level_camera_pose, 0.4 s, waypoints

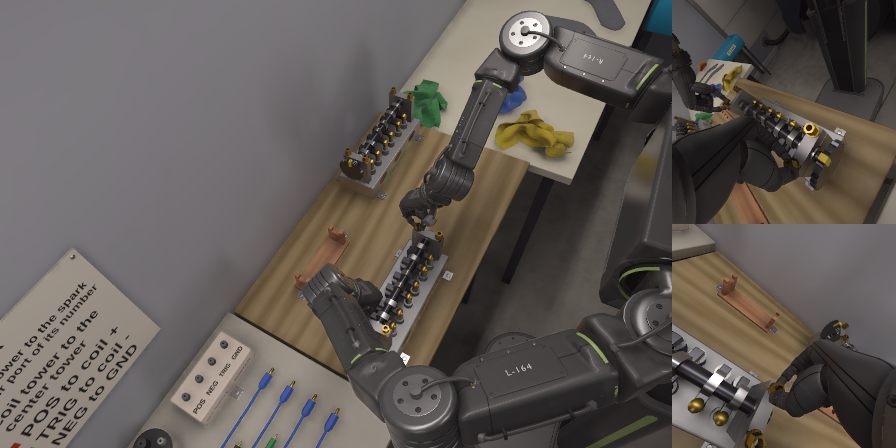R 93 950 615, 16 98 -13, -78 21 59, 2, tips 13 28 104, 13 48 105, 6 37 53, -8 36 47, -18 35 43. L -38 950 396, -17 98 -13, -76 -21 -62, 2, tips 13 -29 104, 13 -49 105, 6 -38 53, -8 -34 48, -18 -34 44. Base. Camera 1108, -8 83 55, 99 10 0
R523738404516598487422521559002t500500500i500500500m500500500r500500500l500500500 L490738349483598487424479438002t500500500i500500500m500500500r500500500l500500500 B500500500

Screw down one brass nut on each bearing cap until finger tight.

R524738404504598480486521597000t503525490i505478489 L491738349479598501403479509000t503474488i505524488
